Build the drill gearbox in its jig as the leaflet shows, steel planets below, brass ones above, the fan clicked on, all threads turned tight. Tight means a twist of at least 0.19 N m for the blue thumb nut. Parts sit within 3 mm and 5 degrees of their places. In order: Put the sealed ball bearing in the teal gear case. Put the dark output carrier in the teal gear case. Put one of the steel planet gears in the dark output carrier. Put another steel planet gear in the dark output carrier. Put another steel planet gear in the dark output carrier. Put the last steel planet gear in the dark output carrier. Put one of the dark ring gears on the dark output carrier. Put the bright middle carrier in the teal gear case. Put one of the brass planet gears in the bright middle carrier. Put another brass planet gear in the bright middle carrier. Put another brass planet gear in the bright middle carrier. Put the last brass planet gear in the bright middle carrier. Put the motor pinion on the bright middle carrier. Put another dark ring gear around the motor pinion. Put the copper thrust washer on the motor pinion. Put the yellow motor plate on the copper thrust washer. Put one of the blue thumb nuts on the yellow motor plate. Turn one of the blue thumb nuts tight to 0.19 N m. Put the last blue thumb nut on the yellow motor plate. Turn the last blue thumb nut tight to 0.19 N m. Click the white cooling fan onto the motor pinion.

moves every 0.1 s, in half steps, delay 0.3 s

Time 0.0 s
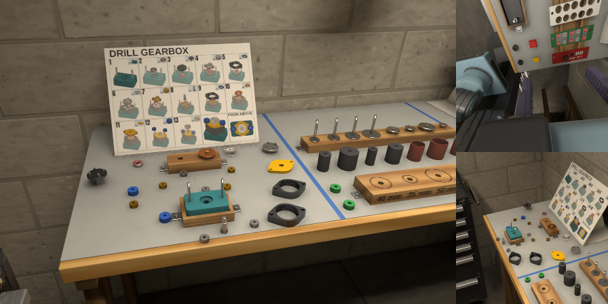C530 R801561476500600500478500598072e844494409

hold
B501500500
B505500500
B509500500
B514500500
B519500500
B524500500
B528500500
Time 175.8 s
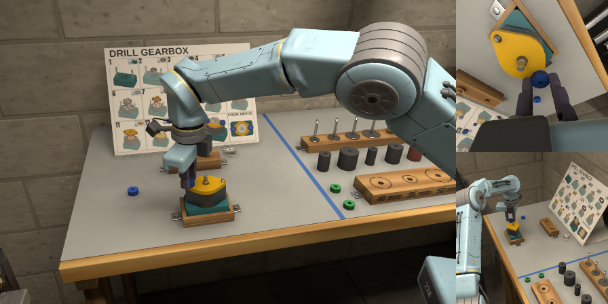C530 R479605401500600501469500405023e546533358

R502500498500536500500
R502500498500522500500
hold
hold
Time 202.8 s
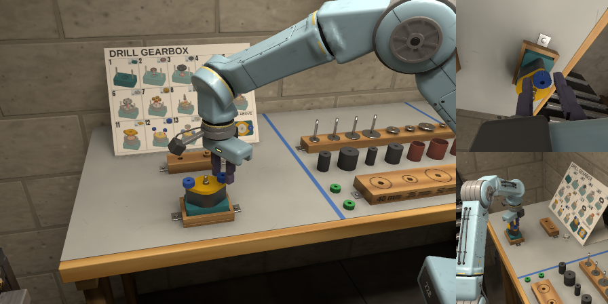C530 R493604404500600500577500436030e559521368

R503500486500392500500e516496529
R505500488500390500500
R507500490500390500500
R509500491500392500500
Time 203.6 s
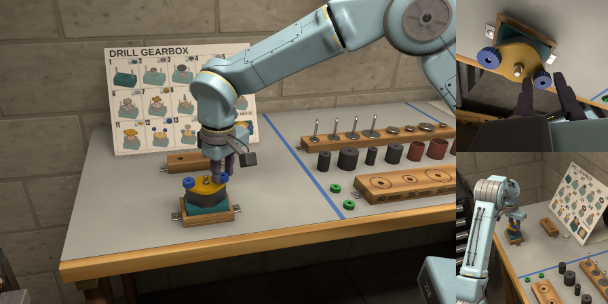C530 R494604399500600500556500583030e565519379

R512500505500390500500
R512500507500392500500
R511500509500396500500
R509500511500396500500e515506537
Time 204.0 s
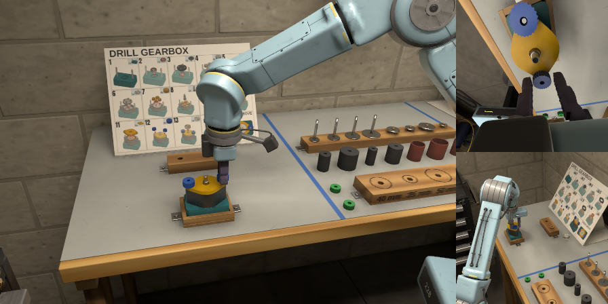C530 R497604399500600500477500597030e569519385

R507500511500396500500
R503500512500396500500
R501500512500396500500
R499500512498408500500
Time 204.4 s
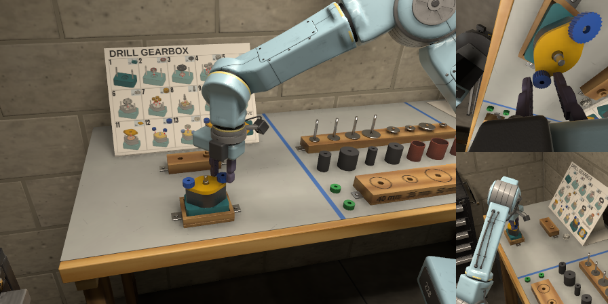C530 R499604400500600501413500550030e572519391

R497500508498438500500
R494500504500464500470
hold
hold
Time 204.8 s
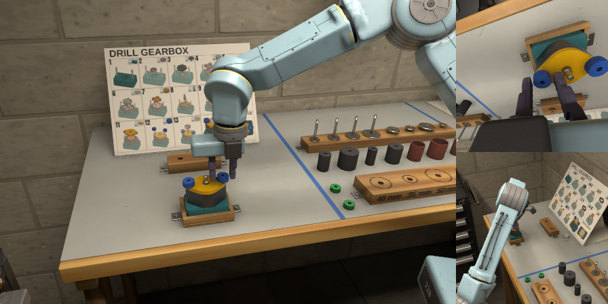C530 R500604403500600501403501477030e574522398

R500502500500500500500
hold
hold
hold
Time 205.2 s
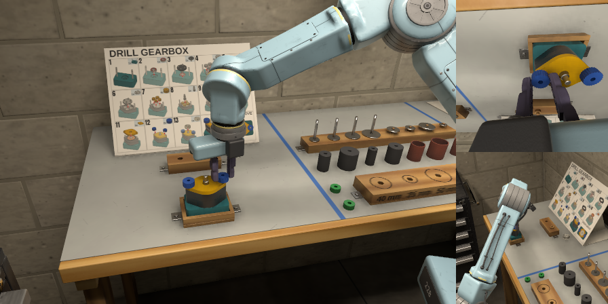C530 R499604403500600501408501461024e574523399

R502502496500544500500
R503502490500588500500
R499502488500604500500
R497502490500604500500
R495502490500606500500e492492475
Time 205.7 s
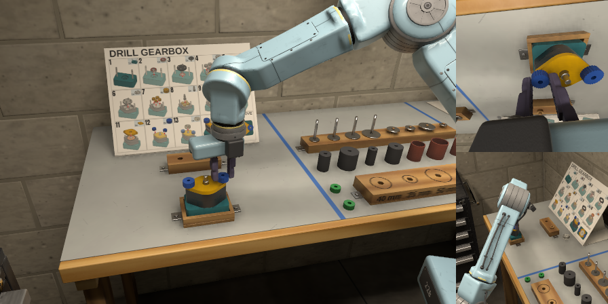C530 R499604403500600501404500474024e574522398

R493502491500606500500e490494475
R493502491500604500500e488496473
R490502493500608500500
R488502495500610500500
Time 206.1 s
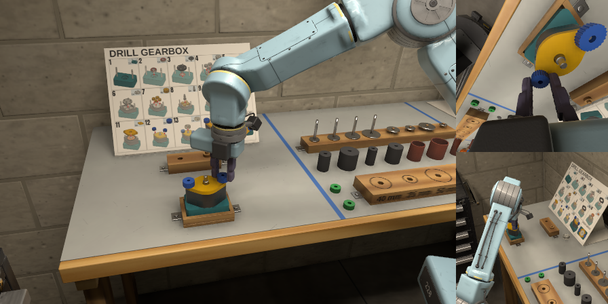C530 R499604401500600500414500551024e572520392

R488502499500608500500
R488502501500610500500
R488502503500612500500
R488502505500610500500
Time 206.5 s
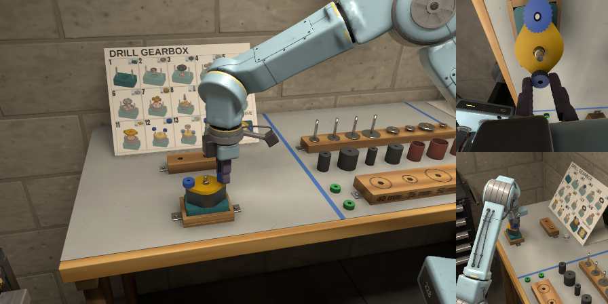C530 R497604399500600500478500597024e569519385

R489502509500610500500
R491502511500614500500
R493502512500616500500e485506481
R495502514500616500500
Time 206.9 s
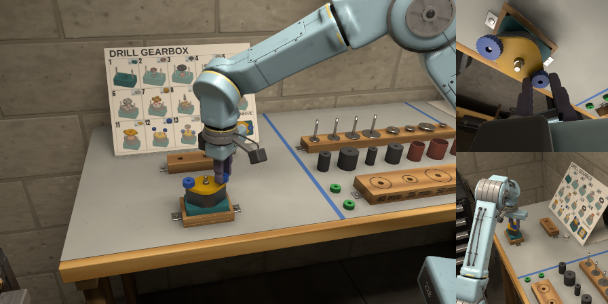C530 R494604400500600500557500582024e565519379

R499502514500616500500
R501502514500614500500
R505502512500616500500
R507502511500614500500
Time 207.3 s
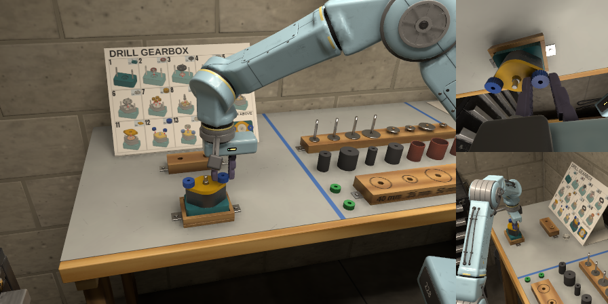C530 R493604402500600500600500509024e562520374

R509502509500616500500
R510502507500616500500
R512502505500614500500
R512502503500606500500
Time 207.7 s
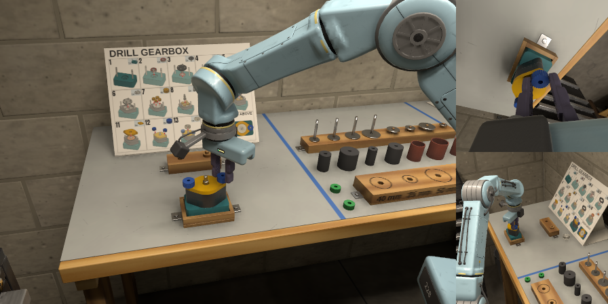C530 R494604404499600500571501429024e559520368

R508502501500576500500e495502482
R504502500500544500510
R502502500500518500506
hold
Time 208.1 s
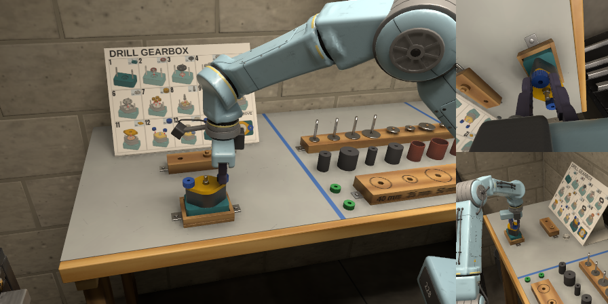C530 R496604405500600500493500400024e557521360

hold
hold
hold
hold
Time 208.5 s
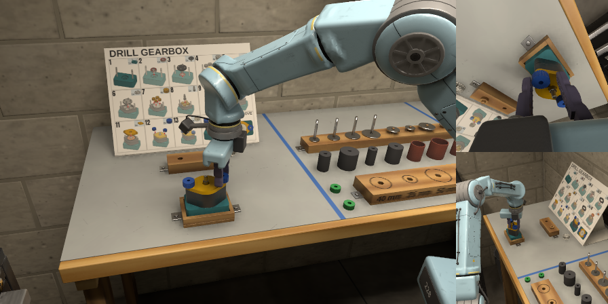C530 R497604405500600501473500404034e556522359

hold
R500498500500498500500
R500498502500486500500
R498498504500466500500
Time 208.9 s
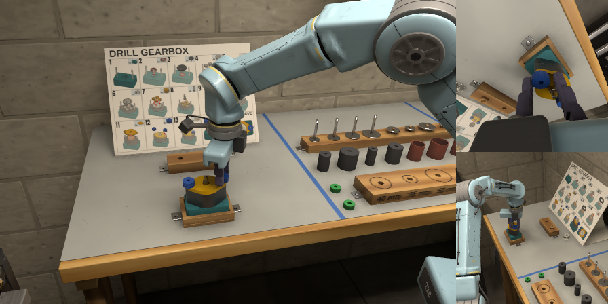C530 R497604405500600501474501404030e556522359

R492500503500432500500
R488500501500402500500
R486500497500390500500
R488500495500390500500
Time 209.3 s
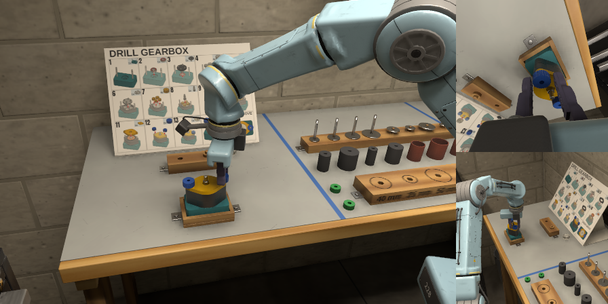C530 R496604406500600501493501400030e557521360

R489498491500390500500
R491498489500388500500
R495500488500388500500
R497500488500388500500
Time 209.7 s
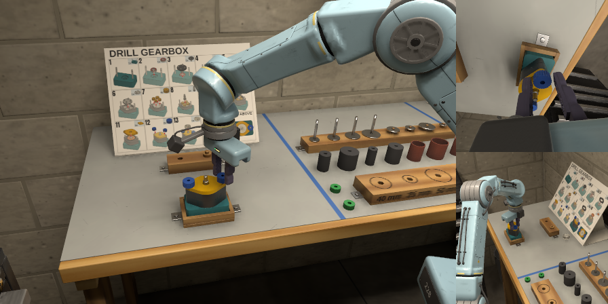C530 R494604405499600500569501427030e559521367

R501500486500388500500
R503502486500388500500
R505500486500388500500e516496529
R507500488502388500500e516494529
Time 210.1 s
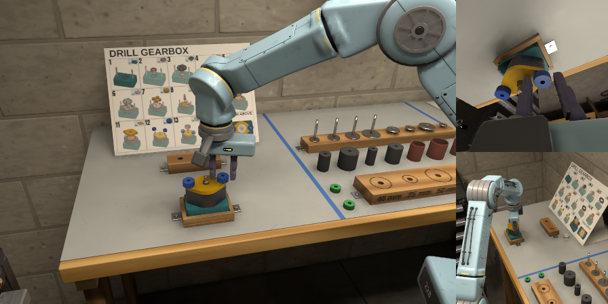C530 R492604403499600500600501494030e561520372

R511500491502388500500
R513500493500388500500
R514500497500388500500
R514500499500388500500
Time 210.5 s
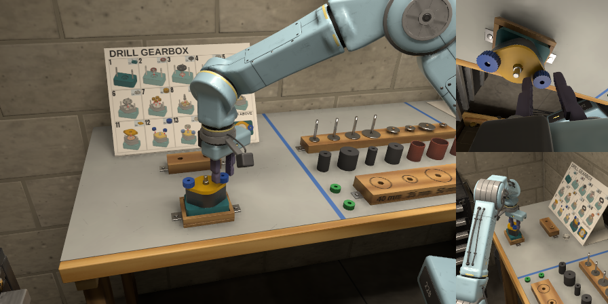C530 R494604399499600500562500579030e564519378

R512500501500392500500
R514500503500394500500
R512500507500394500500
R509500509500394500500
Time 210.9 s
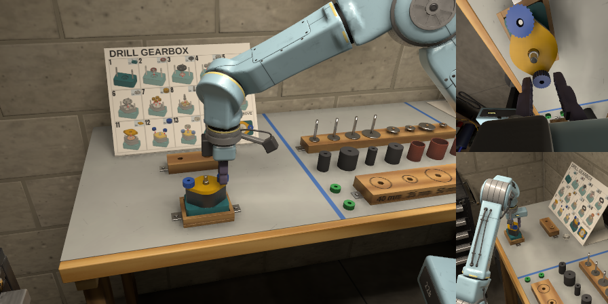C530 R496604399500600500481500598030e568518384

R507502511500394500500
R505500510500396500500e514512535
R503500512500398500500
R501500514500400500500
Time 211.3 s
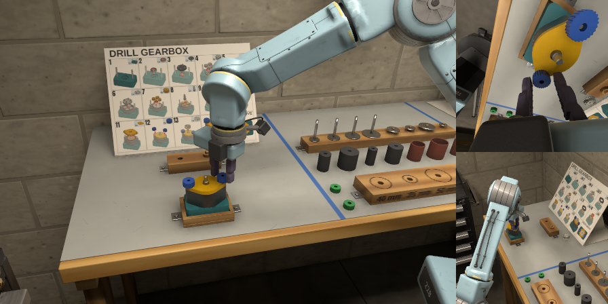C530 R499604400500600500416500554030e572519390

R499500510500416500500
R496500506500444500500
R496500502500470500470
R498500500500488500500
